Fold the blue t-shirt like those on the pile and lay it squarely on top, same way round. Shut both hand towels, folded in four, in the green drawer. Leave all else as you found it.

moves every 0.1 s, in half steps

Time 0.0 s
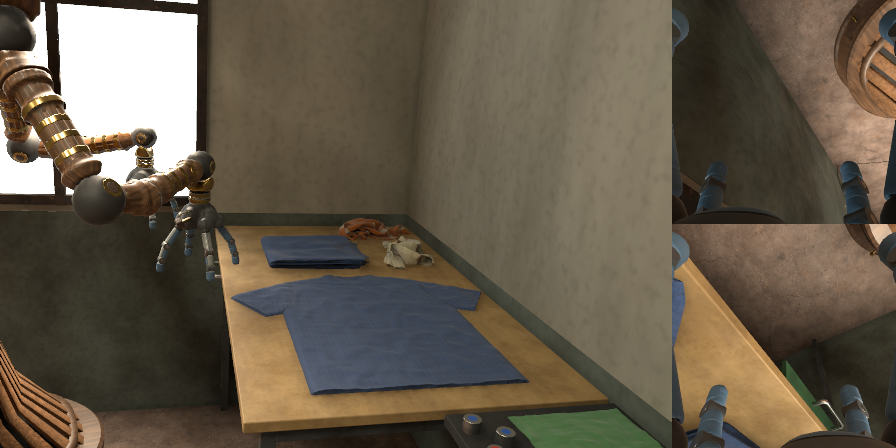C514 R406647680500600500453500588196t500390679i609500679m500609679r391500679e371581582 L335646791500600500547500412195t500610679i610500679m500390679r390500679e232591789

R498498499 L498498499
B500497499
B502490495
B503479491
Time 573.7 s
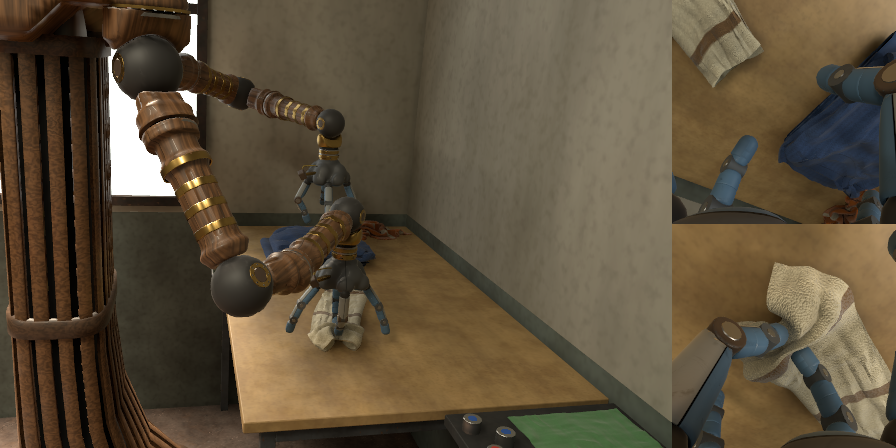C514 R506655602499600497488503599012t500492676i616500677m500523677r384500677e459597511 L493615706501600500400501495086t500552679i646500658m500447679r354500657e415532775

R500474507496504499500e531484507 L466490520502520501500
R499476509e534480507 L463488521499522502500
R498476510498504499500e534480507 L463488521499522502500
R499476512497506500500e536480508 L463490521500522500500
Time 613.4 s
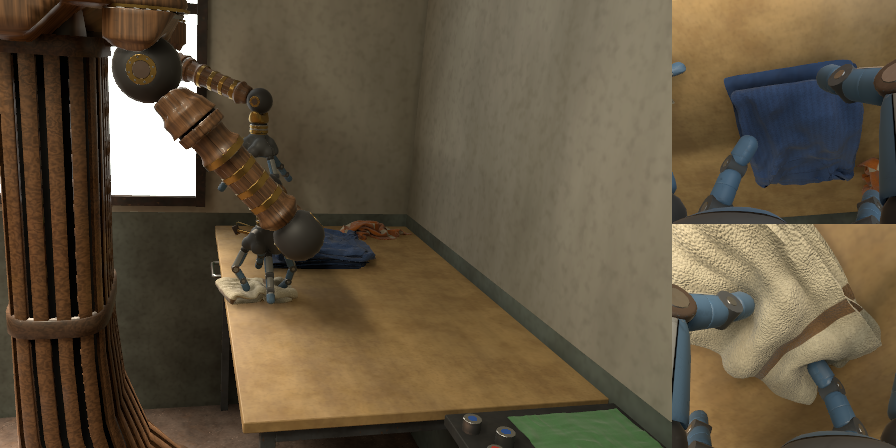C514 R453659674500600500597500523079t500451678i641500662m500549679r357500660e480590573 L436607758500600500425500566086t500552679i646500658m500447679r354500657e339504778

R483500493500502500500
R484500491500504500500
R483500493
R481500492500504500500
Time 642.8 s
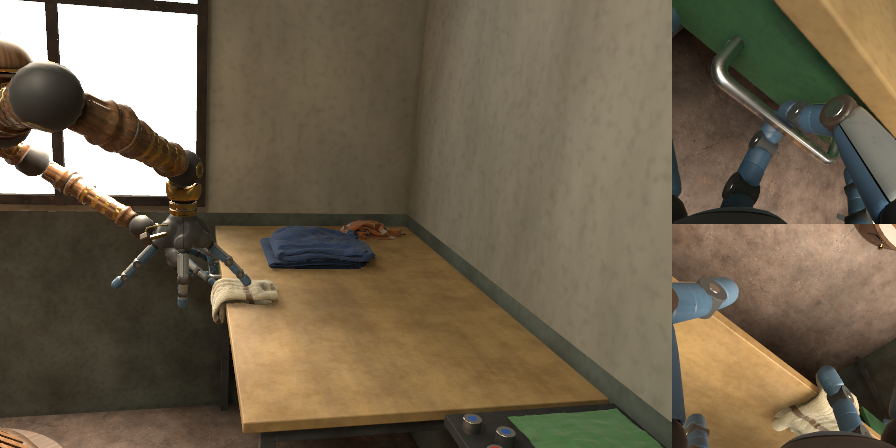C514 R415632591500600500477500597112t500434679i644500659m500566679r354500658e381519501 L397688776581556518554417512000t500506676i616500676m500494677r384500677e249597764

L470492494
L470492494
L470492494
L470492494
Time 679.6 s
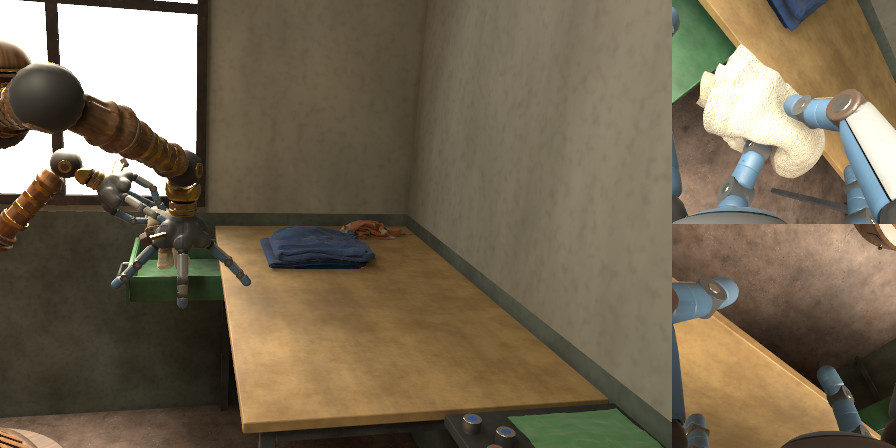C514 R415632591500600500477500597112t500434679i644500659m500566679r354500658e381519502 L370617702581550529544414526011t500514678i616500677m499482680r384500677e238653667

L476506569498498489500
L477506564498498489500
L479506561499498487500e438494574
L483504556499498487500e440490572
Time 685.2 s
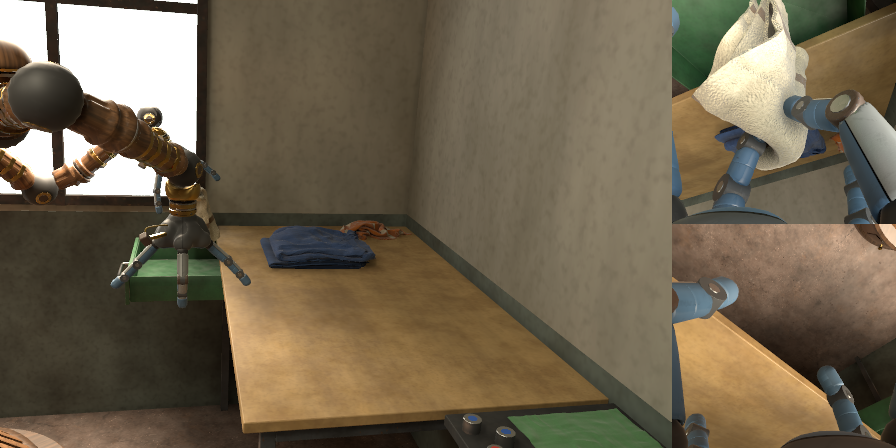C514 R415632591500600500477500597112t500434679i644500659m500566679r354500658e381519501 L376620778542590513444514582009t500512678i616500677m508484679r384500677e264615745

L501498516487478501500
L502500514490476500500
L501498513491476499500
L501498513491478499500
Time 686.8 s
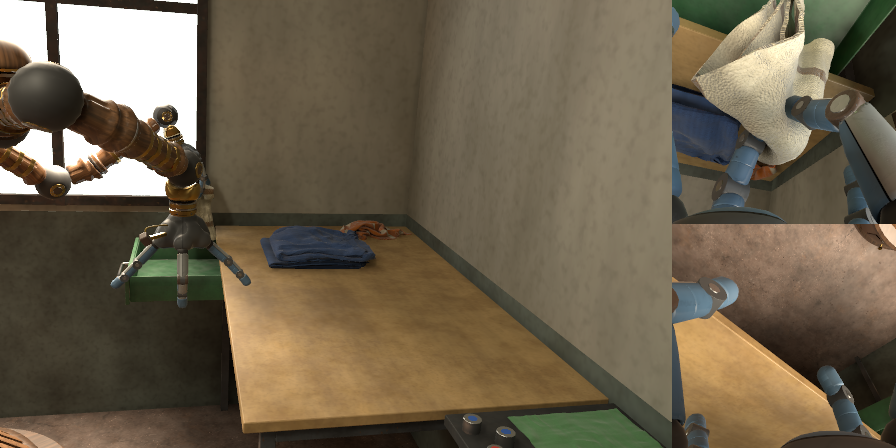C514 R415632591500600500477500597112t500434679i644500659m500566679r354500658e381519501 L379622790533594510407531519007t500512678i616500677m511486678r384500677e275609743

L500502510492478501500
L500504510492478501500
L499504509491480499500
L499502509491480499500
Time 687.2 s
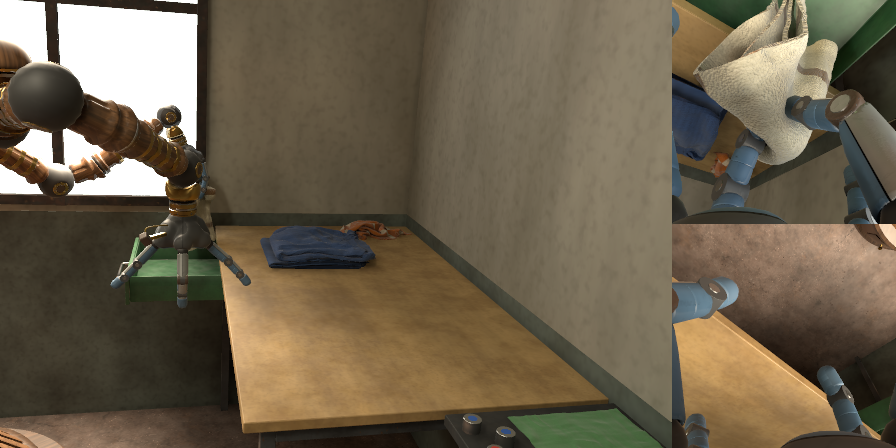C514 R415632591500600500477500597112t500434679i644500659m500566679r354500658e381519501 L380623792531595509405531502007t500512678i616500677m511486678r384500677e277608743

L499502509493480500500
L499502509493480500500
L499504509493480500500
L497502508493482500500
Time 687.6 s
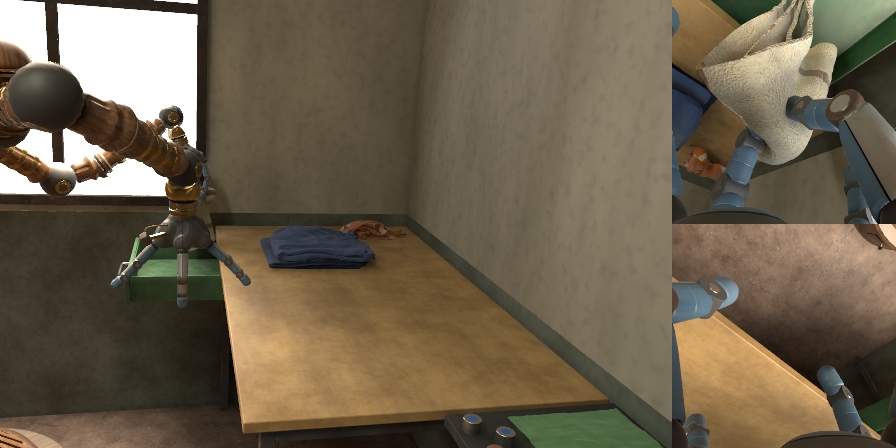C514 R415632591500600500477500597112t500434679i644500659m500566679r354500658e381519501 L380624794530595507406531485006t500512678i616500677m512486678r384500677e279607743

L498500503496490499500
L496498502498496499500
hold
hold
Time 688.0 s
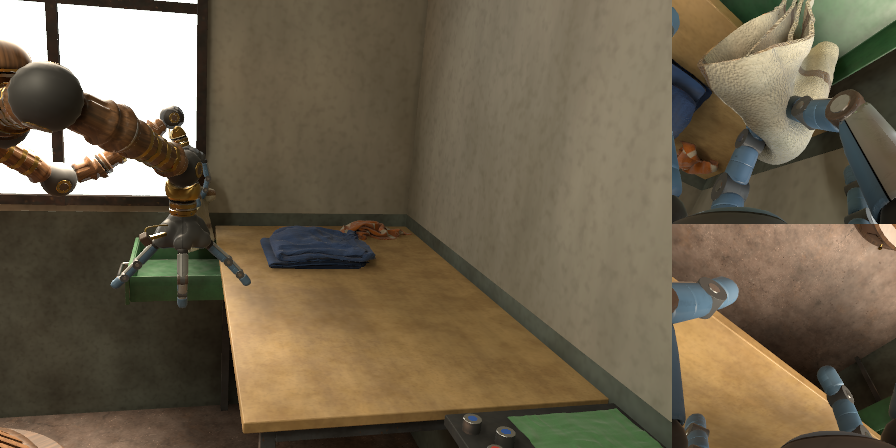C514 R415632591500600500477500597112t500434679i644500659m500566679r354500658e381519501 L380625795530595507407531480006t500512678i616500677m512486678r384500677e280607743

hold
L498498499
hold
hold
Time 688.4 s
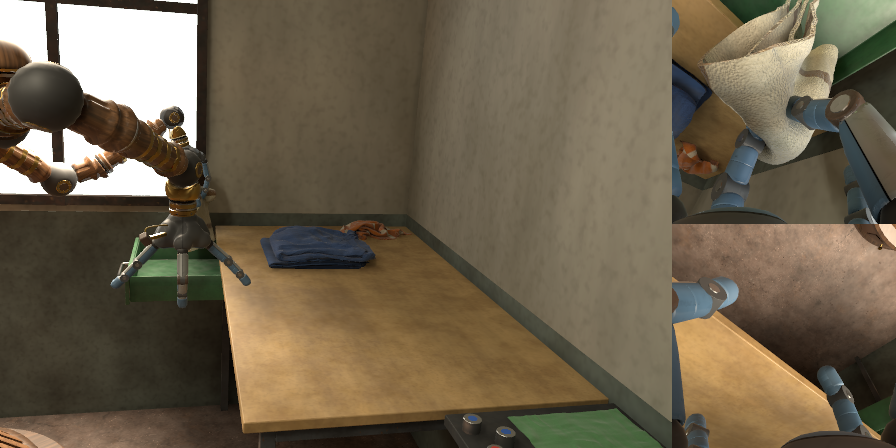C514 R415632591500600500477500597112t500434679i644500659m500566679r354500658e381519501 L380625795530595507407531480006t500512678i616500677m512486678r384500677e280607743

hold
hold
hold
hold
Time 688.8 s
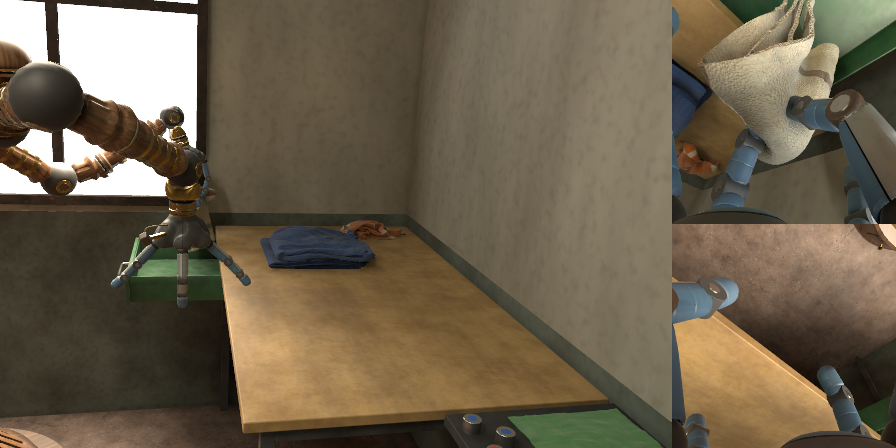C514 R415632591500600500477500597112t500434679i644500659m500566679r354500658e381519501 L380625795530595507407531480006t500512678i616500677m512486678r384500677e280607743

hold
hold
hold
hold
hold
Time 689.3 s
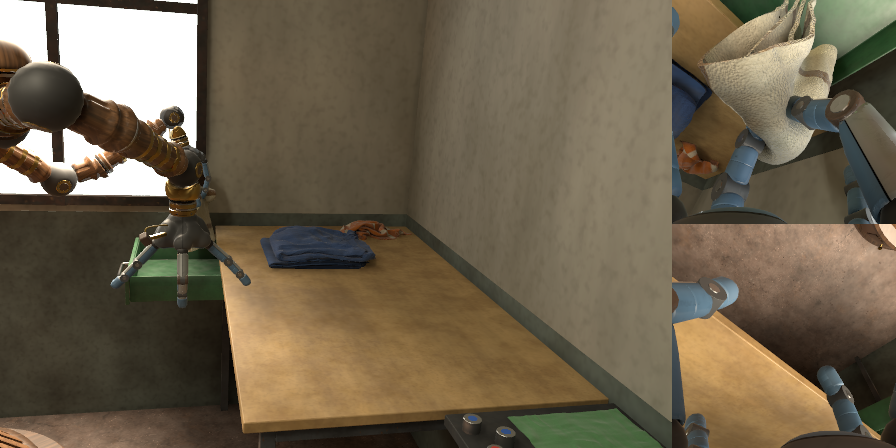C514 R415632591500600500477500597112t500434679i644500659m500566679r354500658e381519501 L380625795530595507407531480006t500512678i616500677m512486678r384500677e280607743

hold
hold
hold
R501492513500496500500 L497502500
R504486525503492500500 L499506502
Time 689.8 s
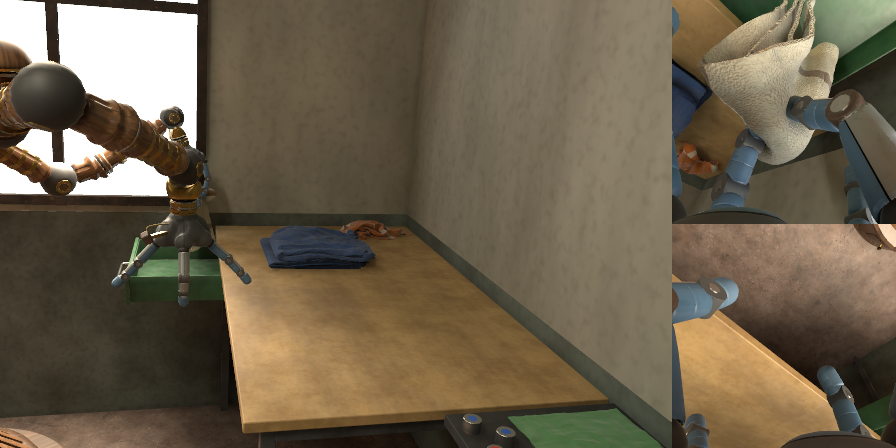C514 R415631593500600500475500597112t500434679i644500659m500566679r354500658e382519502 L380625795530595507407531480006t500512678i616500677m512486678r384500677e280607743

R504484532504490501500 L500510503499500502500
R504484532504490501500 L502510501
R504484532503490500500 L502510501
R505482535503488500500 L502512501
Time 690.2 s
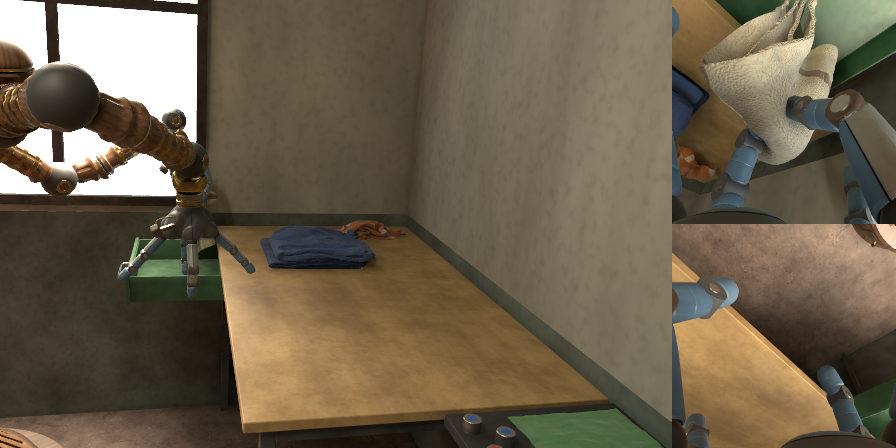C514 R417628600499600503467497594112t500434679i644500659m500566679r354500658e386519505 L381628795529596506407530480006t500512678i616500677m512486678r384500677e280606742

R505482538504488501500e527498524 L500512503
R505482538504488501500 L500512503
R507482539504488501500 L502512504499500502500
R507482539504488501500 L503514502
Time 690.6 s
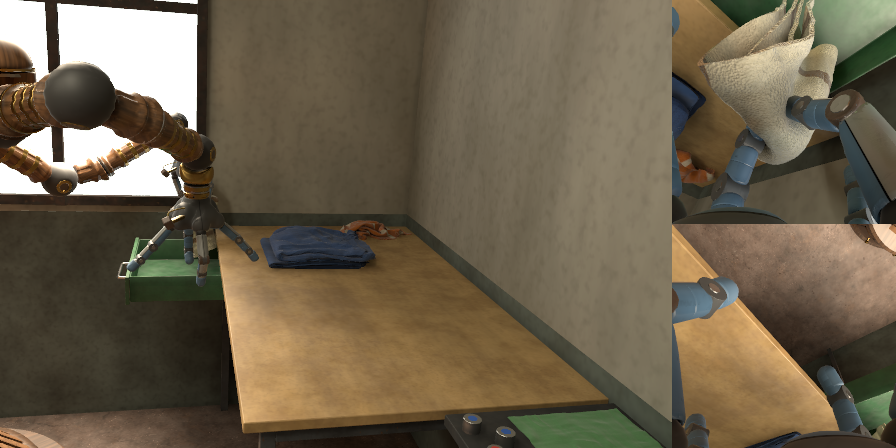C514 R418625608498600505459494591112t500434679i644500659m500566679r354500658e391519510 L382631796528596506406529480006t500512678i616500677m512486678r384500677e281606742

R509482540504486501500 L503514502
R507482542504486501500 L502514501
R506482543506486499500e528502529 L502512501500498500500
R506484543506486499500 L502514501
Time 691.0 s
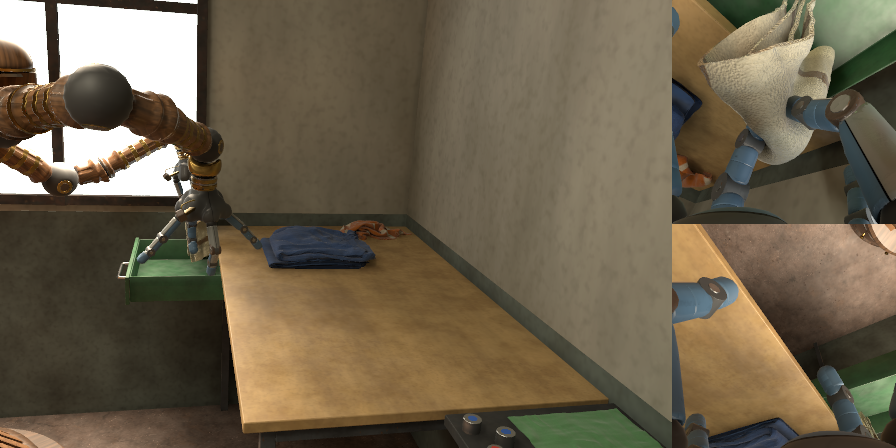C514 R421621618497600509449491585112t500434679i644500659m500566679r354500658e396519515 L383635797528596506406528480006t500512678i616500677m512486678r384500677e281606742

R509484543504486501500 L503514502500500503500
R510484546504486501500 L502514504
R510482546506486502500 L503512502
R508484547506486502500e529510535 L502512501
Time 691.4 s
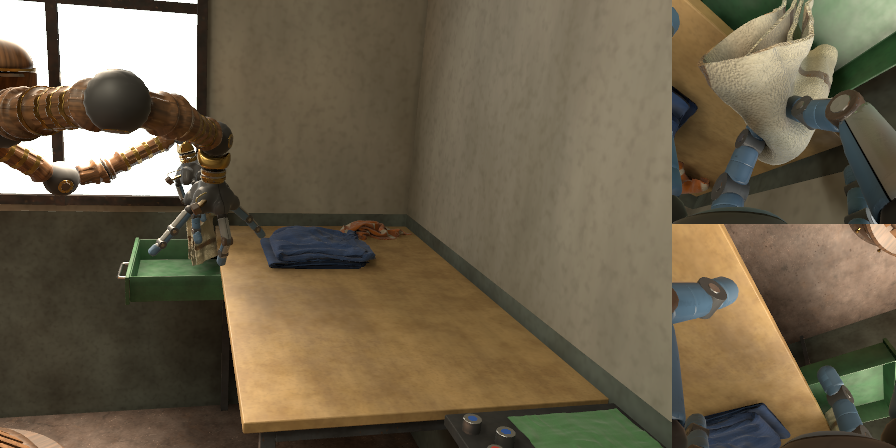C514 R424618629494599512440487579112t500434679i644500659m500566679r354500658e402521521 L385638797526596506406527480006t500512678i616500677m512486678r384500677e282606741

R510484546507486500500e526508533 L500512503
R508484547508484499500e524512529 L500512503
R508486547510484500500e524518532 L500510500499500502500
R510486546509484501500 L500508500
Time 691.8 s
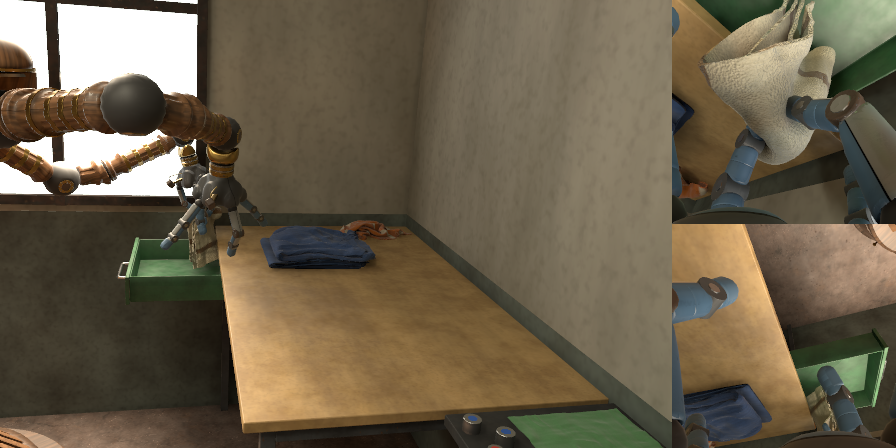C514 R426615638493598516432483571112t500434679i644500659m500566679r354500658e407523527 L385641798526596505406526480006t500512678i616500677m512486678r384500677e283606741

R511486547509484501500 L500508503
R510486546510486500500 L500508503
R510488546510486500500 L499504502
R510488546509486501500e521518529
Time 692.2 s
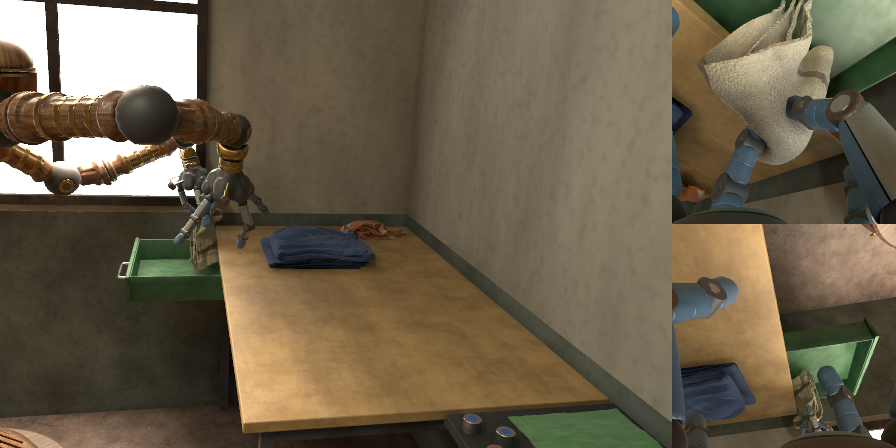C514 R429613650489597522424478560112t500434679i644500659m500566679r354500658e411528533 L386643798525597505406526480006t500512678i616500677m512486678r384500677e283605741

R510488546509486501500e522516535
R509488543510486500500e521520537
R509488543510486500500e518522530
R510488541507486500500e521522537
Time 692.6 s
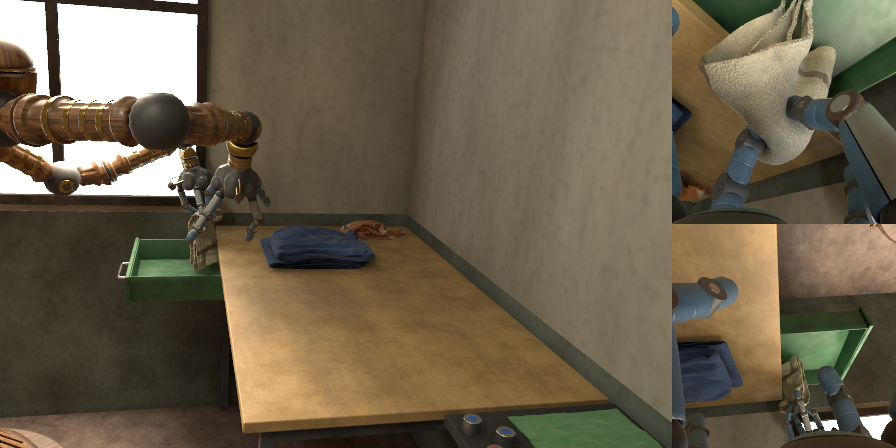C514 R431610660485595527418473550112t500434679i644500659m500566679r354500658e415531539 L386643798525597505406526480006t500512678i616500677m512486678r384500677e283606741

R507490542507486500500e519520535
R507492542509488501500e518522534
R509492540509488501500e516520533
R510490538507488500500
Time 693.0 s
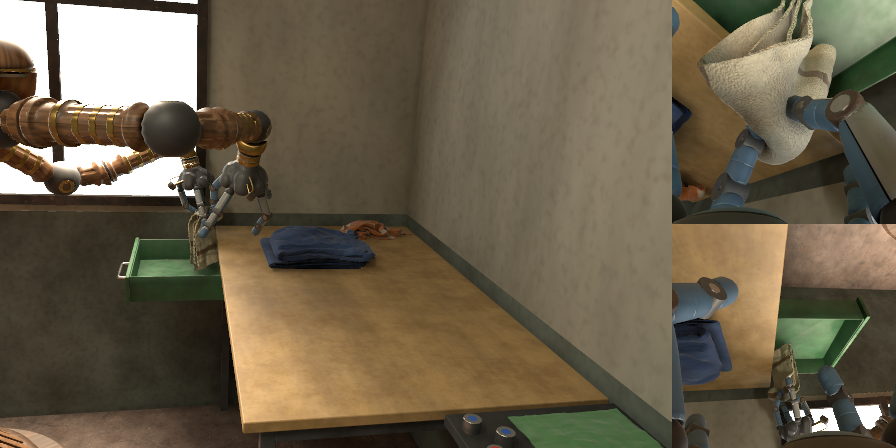C514 R434609669481593530413470540112t500434679i644500659m500566679r354500658e418534546 L386643798525597505406526480006t500512678i616500677m512486678r384500677e283606741

R506492536507488500500
R508492535508488499500
R508492535507490500500
R506492533507490500500
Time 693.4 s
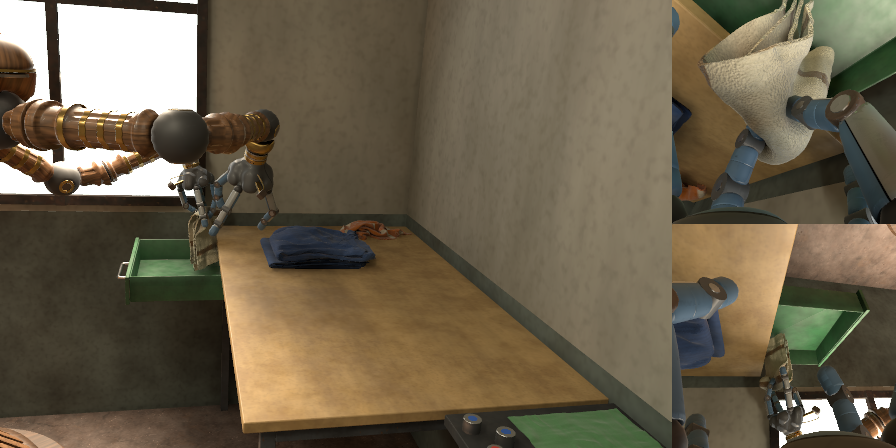C514 R436607677478592533410467530112t500434679i644500659m500566679r354500658e421538552 L386643798525597505406526480006t500512678i616500677m512486678r384500677e283606741

R504494532507490500500
R505496528506492499500e509510529
R503496517
hold
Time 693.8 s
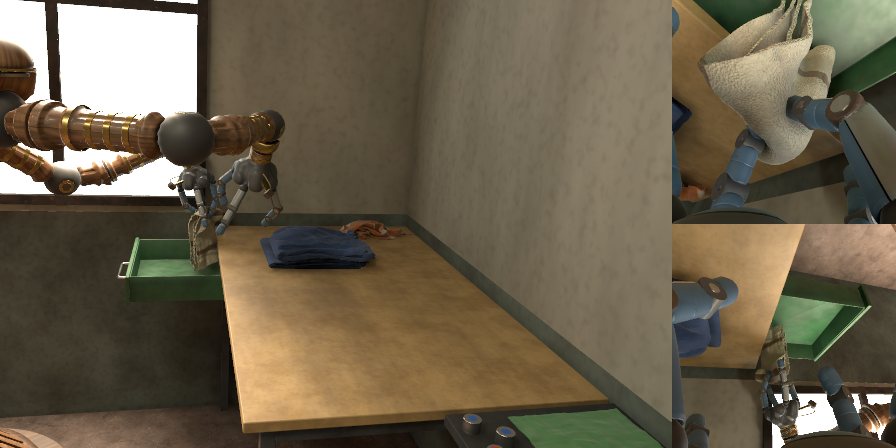C514 R437607682476591535409467525112t500434679i644500659m500566679r354500658e423540557 L386643798525597505406526480006t500512678i616500677m512486678r384500677e283605741

R496496499500500500500 L497498498
hold
R497498500
hold
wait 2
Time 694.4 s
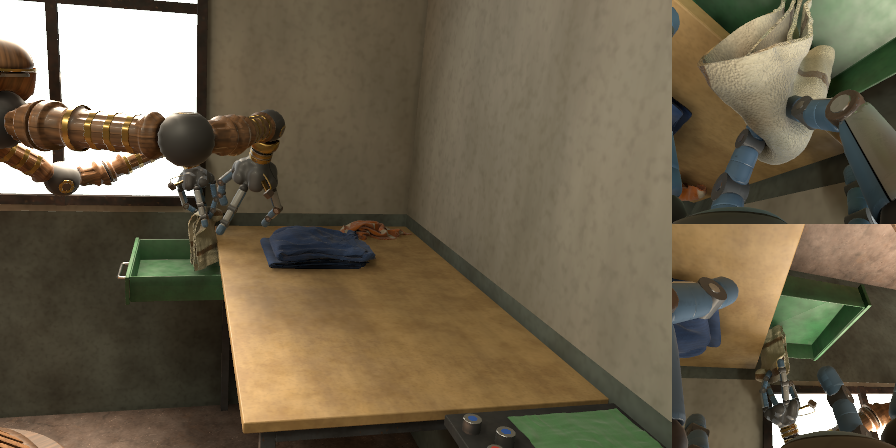C514 R437607682476591535409466525112t500434679i644500659m500566679r354500658e423540557 L386643798525597505406526480006t500512678i616500677m512486678r384500677e283606741

hold
hold
R497496498 L496496499
hold
hold
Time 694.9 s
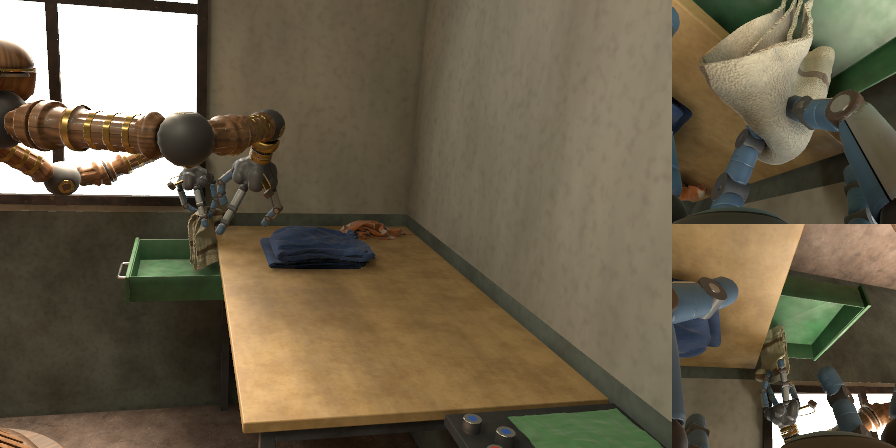C514 R437607682476591535409467525112t500434679i644500659m500566679r354500658e423540557 L386643798525597505406526480006t500512678i616500677m512486678r384500677e283606741

hold
L500498500497494500500
L502498501497488500500
L500498500497486498500
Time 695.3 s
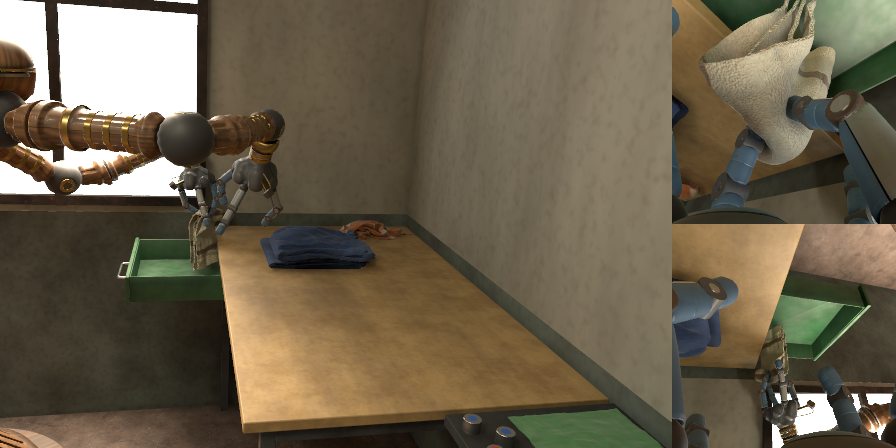C514 R437607682476591535409467525112t500434679i644500659m500566679r354500658e423540557 L386643798525597505407525474006t500512678i616500677m512487678r384500677e284605741

L500498500497486498500
L499498502496484499500
L499496502496484499500
L499498502496482499500
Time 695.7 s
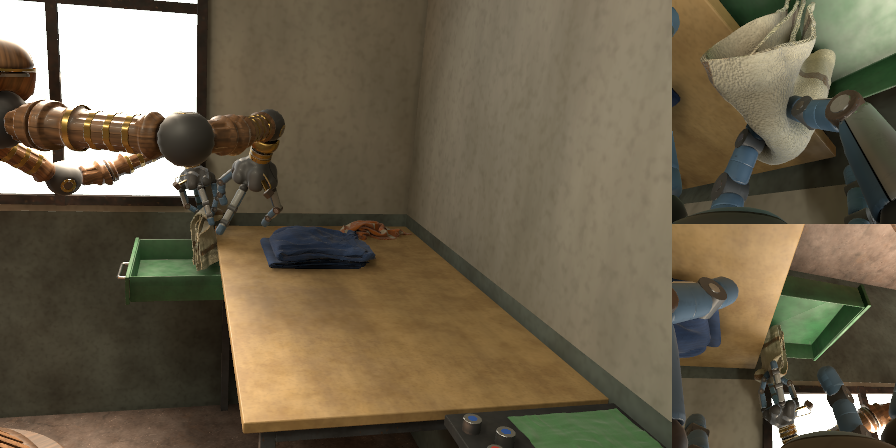C514 R437607682476591535409467525112t500434679i644500659m500566679r354500658e423540557 L387643799525597505411525463006t500512678i616500677m512487678r384500677e285605740

L500498500496482499500
L497498500496482499500
L497498500497482498500
L497500500495482497500
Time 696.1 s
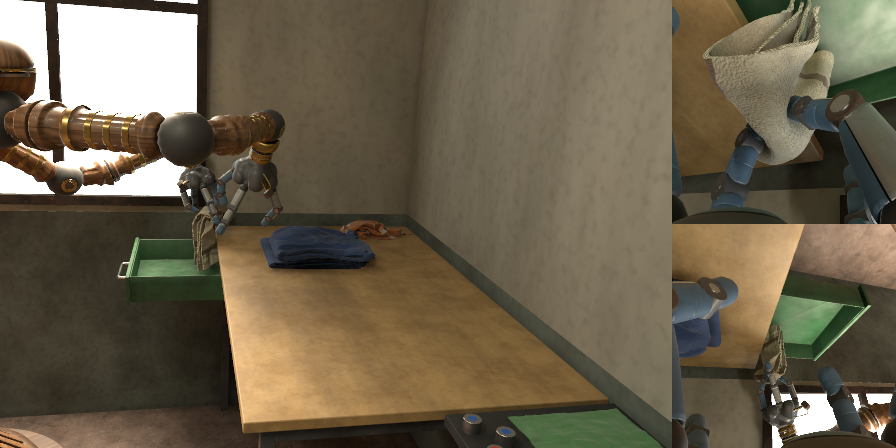C514 R437607682476591535409467525112t500434679i644500659m500566679r354500658e423540557 L387643799525597506417525450006t500512678i616500677m512487678r384500677e285605739

L497500500494482498500
L497498500496482499500
L497498500496482499500
L497500500496484499500
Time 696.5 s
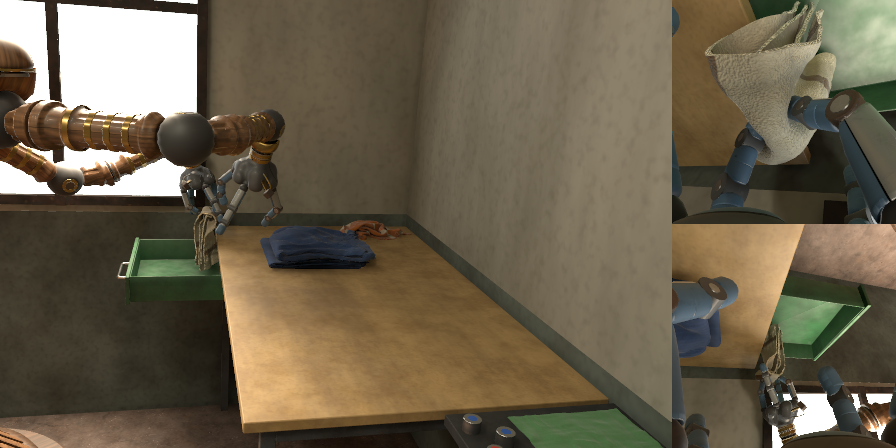C514 R437607682476591535409467525112t500434679i644500659m500566679r354500658e423540557 L387643799525597505425523438005t500512678i616500677m513487677r384500677e286605739

L496502499496486499500
L494510498498490499500
L493516500500494500500
L494512501
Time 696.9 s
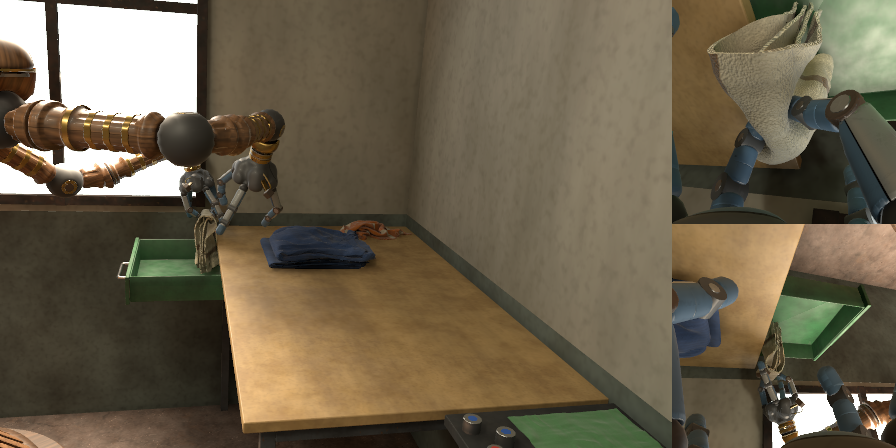C514 R437607682476591535409467525112t500434679i644500659m500566679r354500658e423540557 L386646799525597505429522433005t500512678i616500677m513487677r384500677e286606738

hold
hold
hold
hold
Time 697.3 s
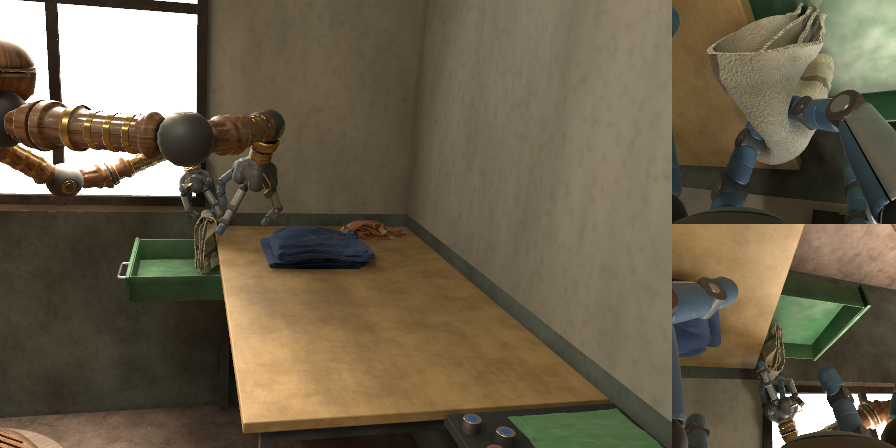C514 R437607682476591535409467525112t500434679i644500659m500566679r354500658e423540557 L386646799525597505429522433005t500512678i616500677m513487677r384500677e286606738

hold
hold
hold
hold
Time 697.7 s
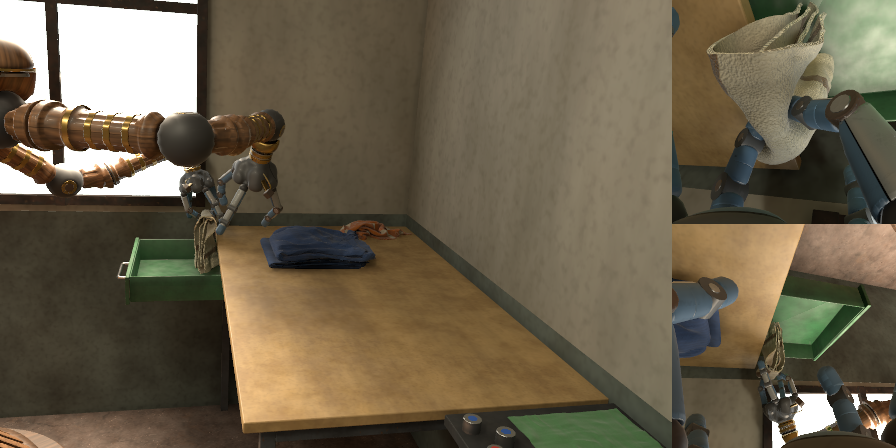C514 R437607682476591535409467525112t500434679i644500659m500566679r354500658e423540557 L386646799525597505429522433005t500512678i616500677m513487677r384500677e286606738

hold
hold
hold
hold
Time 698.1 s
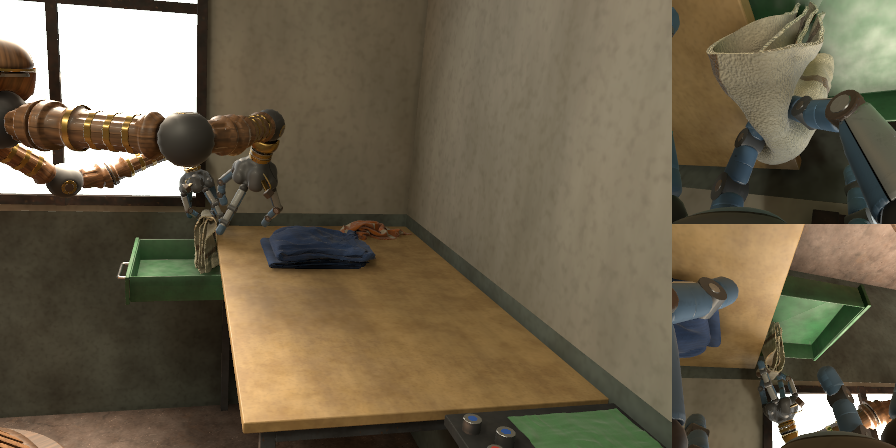C514 R437607682476591535409467525112t500434679i644500659m500566679r354500658e423540557 L386646799525597505429522433005t500512678i616500677m513487677r384500677e286606738

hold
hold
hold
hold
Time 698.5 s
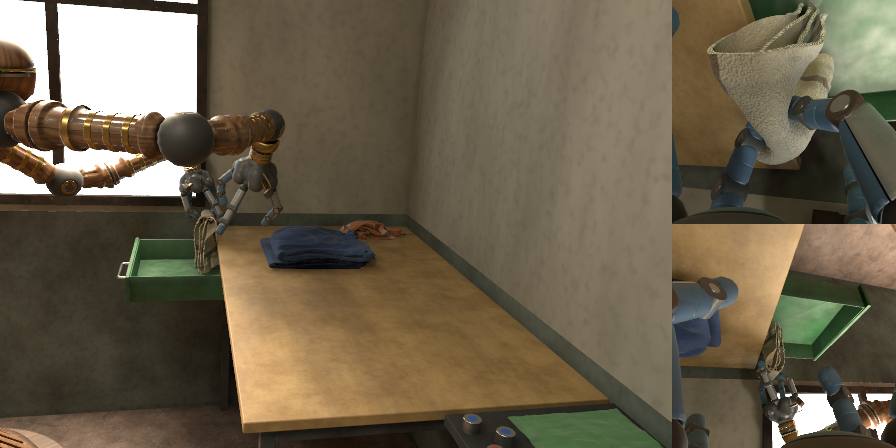C514 R437607682476591535409467525112t500434679i644500659m500566679r354500658e423540557 L386646799525597505429522433005t500512678i616500677m513487677r384500677e286606738

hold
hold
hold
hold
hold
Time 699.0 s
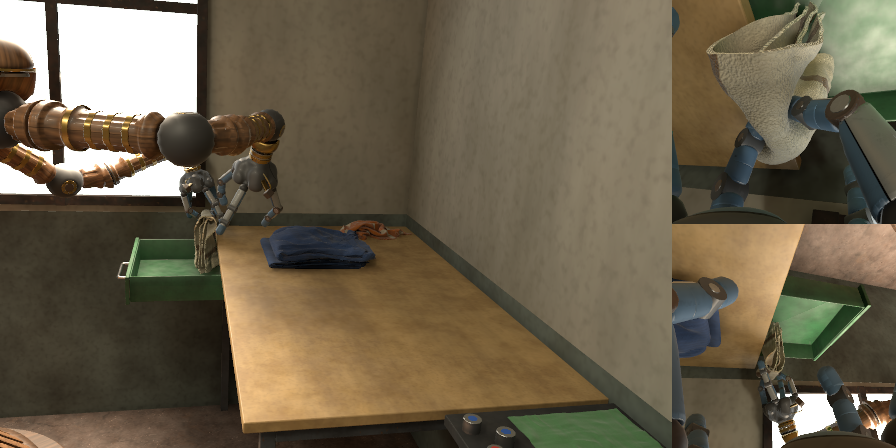C514 R437607682476591535409467525112t500434679i644500659m500566679r354500658e423540557 L386646799525597505429522433005t500512678i616500677m513487677r384500677e286606738

L488498496500498497500
L480500493
L477504494501500496500
L479504492501500496500
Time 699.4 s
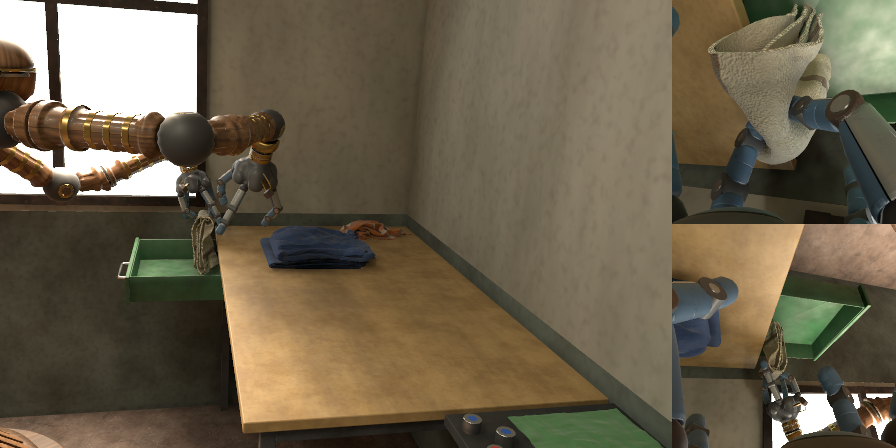C514 R437607682476591535409466525112t500434679i644500659m500566679r354500658e423540557 L384647798527596506429524433005t500512678i616500677m513487677r384500677e283610736

L477504491501500496500
L476504493501500496500
L475506494
L476508493500500497500e478518497
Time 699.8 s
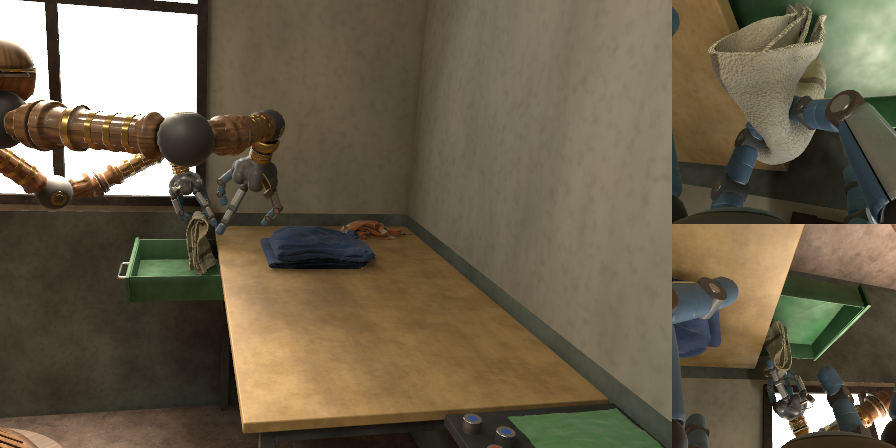C514 R437607682476591535409466525112t500434679i644500659m500566679r354500658e423540557 L379648797529595506430526433005t500512678i616500677m513487677r384500677e278616734

L474510492501500496500
L474510492
L474510492500502497500
L474510492
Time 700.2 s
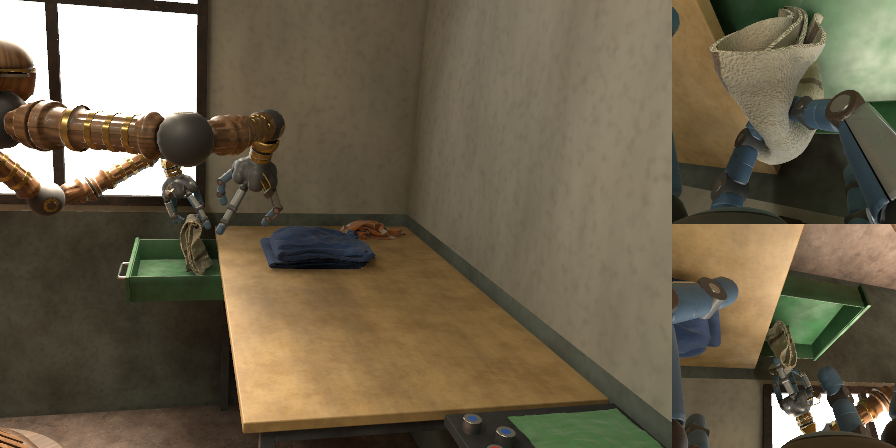C514 R437607682476591535409466525112t500434679i644500659m500566679r354500658e423540557 L374651795532595507430528434005t500512678i616500677m513487678r384500677e273621732

L474514492501502498500
L474514492
L474516492500502497500
L474514492500502497500
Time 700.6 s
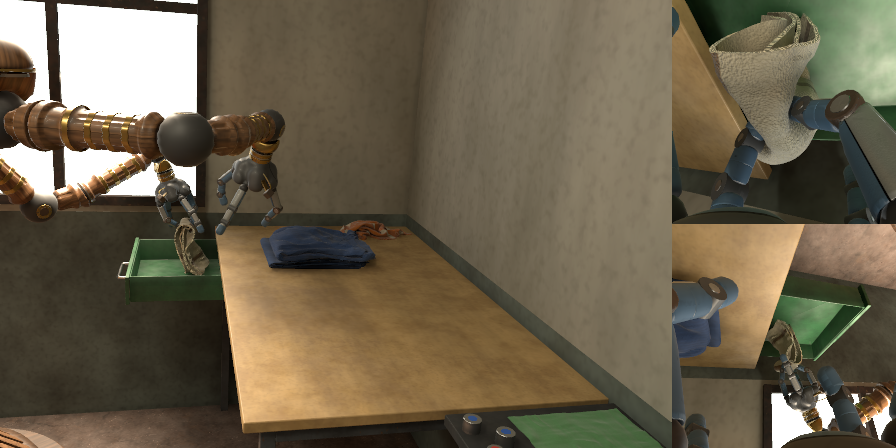C514 R437607682476591535409466525112t500434679i644500659m500566679r354500658e423540557 L369654793533594507430529435005t500512678i616500677m513487678r384500677e268626729

L474514492
L476516493500502500500
L477516494
L477516494500502503500
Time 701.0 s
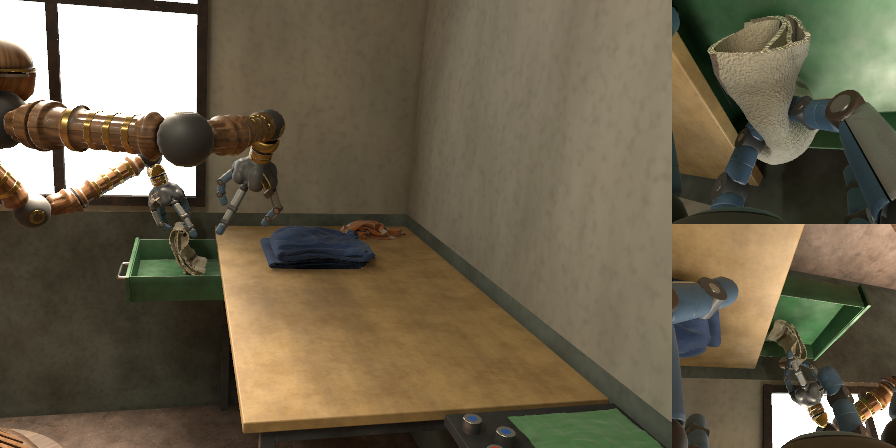C514 R437607682476591535409466525112t500434679i644500659m500566679r354500658e423540557 L364658792533594506429530437005t500512678i616500677m512487678r384500677e264630726

L477514494
L480514493
L480514493499500502500
L480514493500502503500
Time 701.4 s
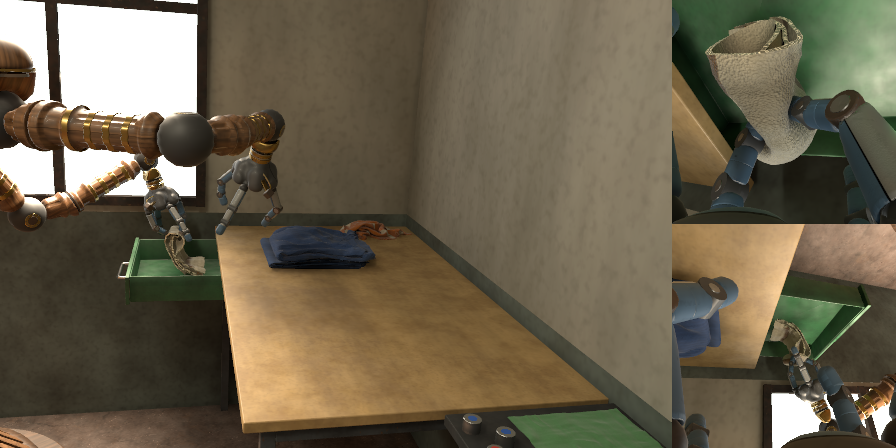C514 R437607682476591535409466525112t500434679i644500659m500566679r354500658e423540557 L360661790532595506428529437005t500512678i616500677m512487678r384500677e262632724

L482516495
L483514496
L483512496500500500500
L485510497499502502500
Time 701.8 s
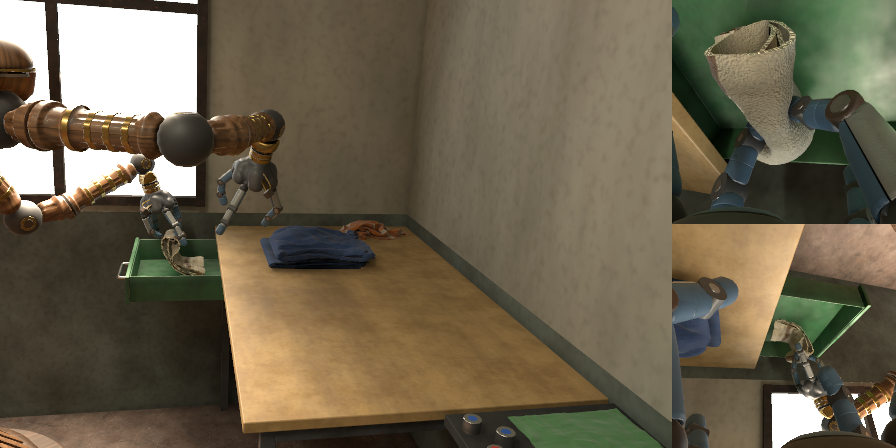C514 R437607682476591535409466525112t500434679i644500659m500566679r354500658e423540557 L357665789531595507427528438005t500512678i616500677m512487678r384500677e259634722

L491506496
L496502499500500500500
hold
hold
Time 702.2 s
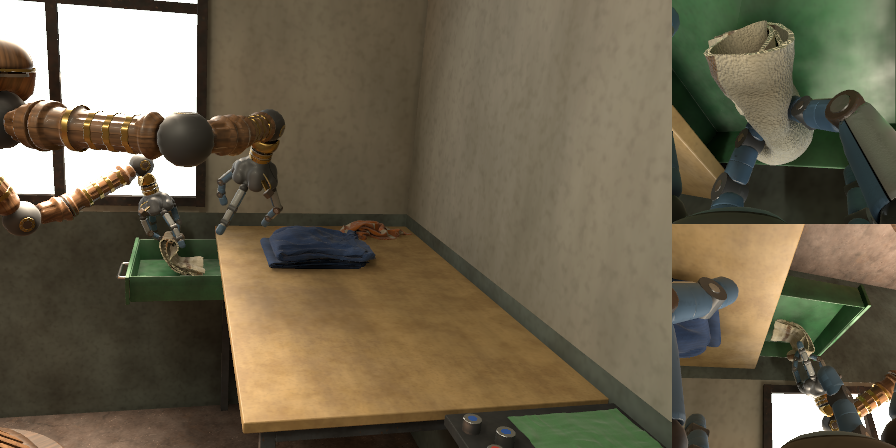C514 R437607682476591535409466525112t500434679i644500659m500566679r354500658e423540557 L356666789531595506426528438006t500512678i616500677m512487678r384500677e259635722

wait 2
L494502498500500500500
L491504496500500503500
L491506496
L490506498499502502500
